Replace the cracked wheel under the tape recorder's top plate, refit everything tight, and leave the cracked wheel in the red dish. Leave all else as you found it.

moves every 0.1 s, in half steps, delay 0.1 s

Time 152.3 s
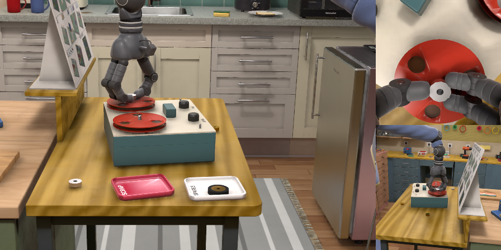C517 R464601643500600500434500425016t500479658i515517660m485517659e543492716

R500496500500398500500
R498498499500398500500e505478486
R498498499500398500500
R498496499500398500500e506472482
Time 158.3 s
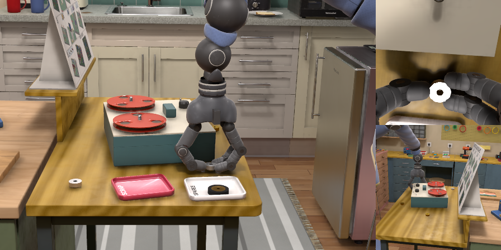C517 R514625578500600500598500521015t500479658i515517660m485517659e526491676

hold
R501500498
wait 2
R501502498t500503499i500498500m500497499
Rt500501500i500499500m500499500
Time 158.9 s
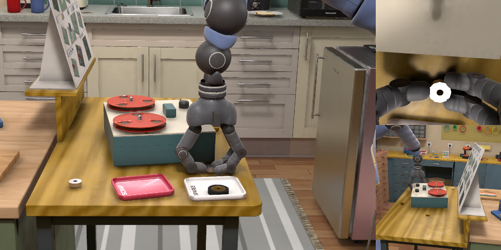C517 R514625578500600500598500521015t500480658i515517659m485517659e525492675

Rt500499500i500501500m500501500
R501500498t500497500i500503500m500502500
Rt500496500i500504500m500504500
R501496498t500495500i500506500m500505500
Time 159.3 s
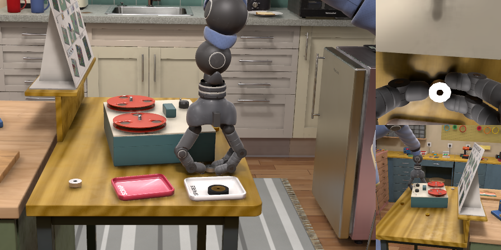C517 R514625578500600500598500521018t500478658i515518659m485518659e525492675

R502486497t500486502i500516501m500516501
R502472497t500483507i500523511m500523511
R501456498t500481516i500524518m500524518
R501446498t500477516i500525515m500525515e520466510
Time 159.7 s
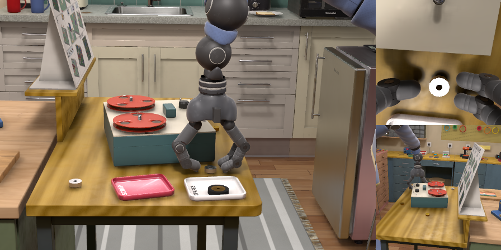C517 R514622578500600500598500521052t500463662i515537666m485537666e526490676

R501436498t500475511i500525508m500525508e525460509
R502430497t500473504i500526502m500526502e527460511
R501426498t500471501i500527501m500527501e527460511
R501426498t500478499i500520500m500520500e527460511
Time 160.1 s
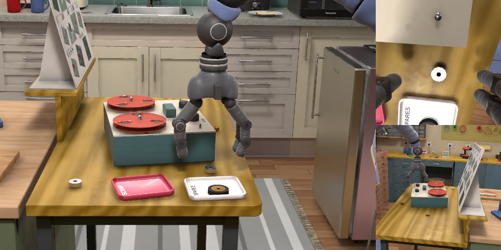C517 R514609578500600500598500521115t500431677i515569678m485569678e531482678

R498428499t500489500e527462511
R496428499t500496500e527464511
R485432506t500499500i500501500m500501500e526468512
R473440512e523474513
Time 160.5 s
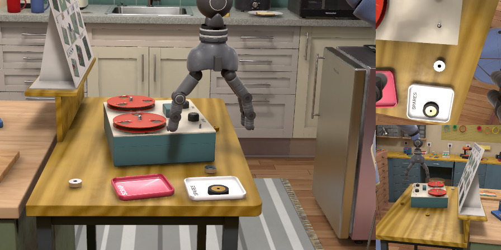C517 R513594579500600500598500521148t500414677i515584678m485585678e537473680

R457458520e516486515
R445472526e509494515
R441486531e503502512
R440494532e500506510
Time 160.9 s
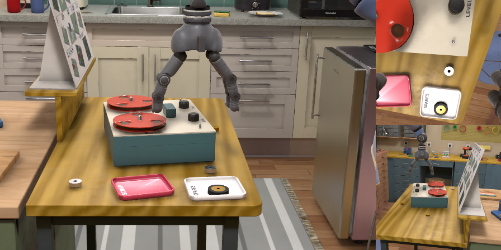C517 R504586584501600500598499521149t500414677i515585678m485585678e541469683

R438500531e498508509
R438498531e497508508
R438498531500502503500e495508506
R440498532e495508504
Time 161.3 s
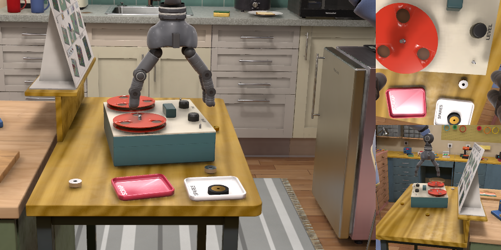C517 R490586591501600500598499521149t500414677i515585678m485585678e541470684

R441500531e493510500
R444502527e491512498
R452506523e490512497
R461512521
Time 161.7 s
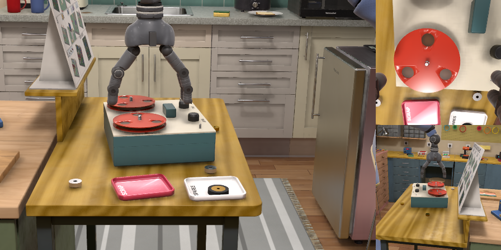C517 R478586598500600500598500520149t500414677i515585678m485585678e540472685

R477516510
R489518504
R498512499
hold
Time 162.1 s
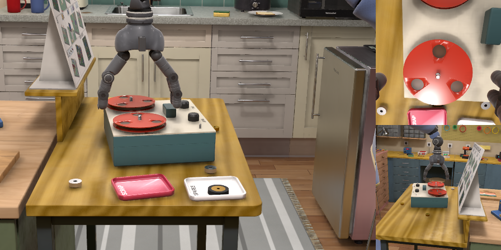C517 R473590600500600500598500520149t500414677i515585678m485585678e539474685

hold
hold
R502512497t500506500i500495500m500495500
R504528495
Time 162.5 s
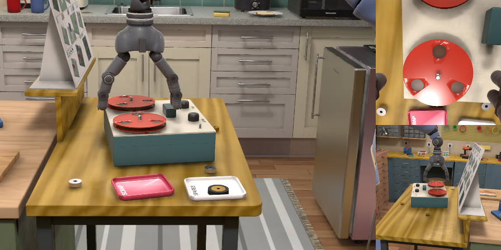C517 R473590600500600500598500520148t500414677i515585678m485585678e538475685

R504538495501500498500i500496500m500495500
R502536497t500501500m500499500
R502528497t500504501i500497501m500497501
R502516497t500498500i500499500m500499500
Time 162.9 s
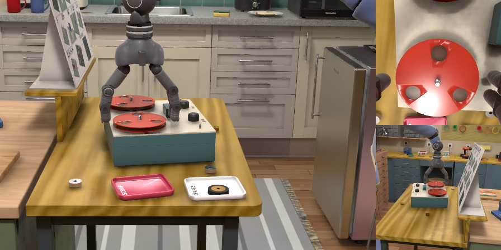C517 R473598600501600500598499520137t500420677i515580678m485579678e536479685

R502506497t500502501i500497501m500496501
Rt500498499i500502499m500501499
Rt500500499i500501499
R501498498
Rt500504500i500497500m500496500
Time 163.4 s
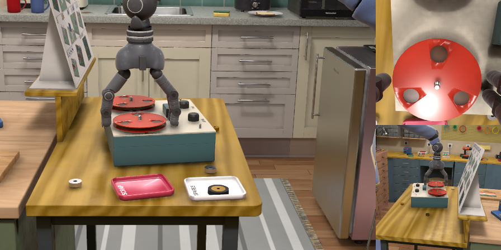C517 R473600600500600500598500520136t500420677i515579678m485578678e535480685

Rt500505500i500495500m500495500
Rt500505500i500495500m500494500
Ri500495500m500495500
Rt500502500i500495500m500495500
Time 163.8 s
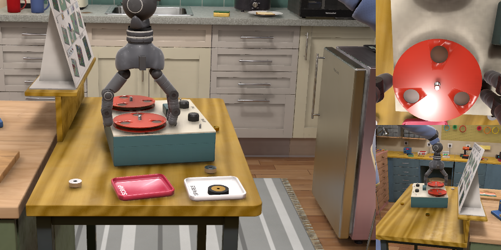C517 R473600600500600500598500520126t500425677i515574678m485573678e535480685

Rt500497500i500495500m500494500
Ri500495500m500494500
Ri500495500m500494500
Ri500494500m500494500
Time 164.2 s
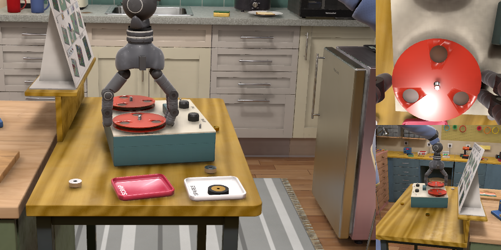C517 R473600600500600500598500520122t500422677i515568678m485567678e535480685

Ri500494500m500499500
Rt500505500i500498500m500498500
Rt500510501i500496501m500495501
Rt500513501i500493501m500491501
Rt500512501i500490501m500490501
Rt500513502i500488501m500488501
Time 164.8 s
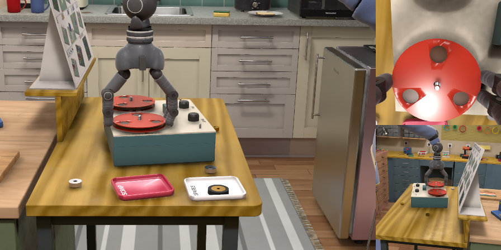C517 R473600600500600500598500520118t500426677i515566678m485566678e535480685

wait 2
R500474497t500513501
R495452496499496502500e513474493
R469440488499468502500
R437444480500436500500e508458433
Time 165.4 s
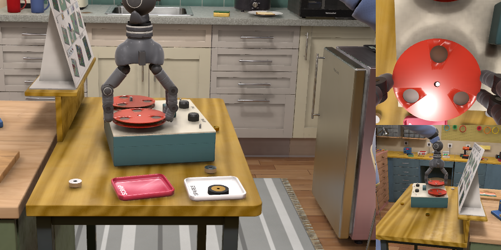C517 R473596600500600500598500521117t500427677i515567678m485566678e536478685

R415466475500418500500e501462407
R409484473502412501500e494476402
R407498477500408503500e486494403
R407504477499406502500e481506403
